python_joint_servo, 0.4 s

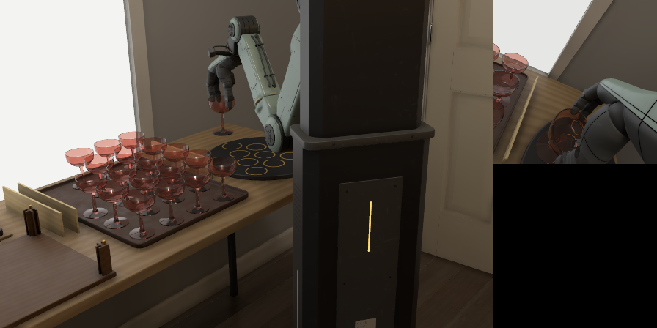R joints -12 23 116 2 -102 -2, 634 148 1012, 1 1 -100, 96 27 1, 74, tips 19 7 149, 31 101 150, 8 101 150, -14 51 68. Torso joints 651. Camera -1223 453 1509, 92 -19 -35, -21 -98 -3
arm.servo_j([-0.212, 0.410, 2.018, 0.042, -1.774, -0.032])
arm.gripper.move(0.074)
arm.move_thumb(0.019, 0.007, 0.149)
arm.move_index(0.031, 0.101, 0.150)
arm.move_middle(0.008, 0.101, 0.150)
arm.move_ring(-0.014, 0.051, 0.068)
torso.move(0.651)

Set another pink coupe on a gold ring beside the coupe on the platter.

arm.servo_j([-0.022, 0.369, 1.988, 0.104, -1.715, -0.116])
arm.gripper.move(0.060)
arm.move_thumb(0.020, 0.020, 0.149)
arm.move_index(0.030, 0.094, 0.150)
arm.move_middle(0.008, 0.095, 0.149)
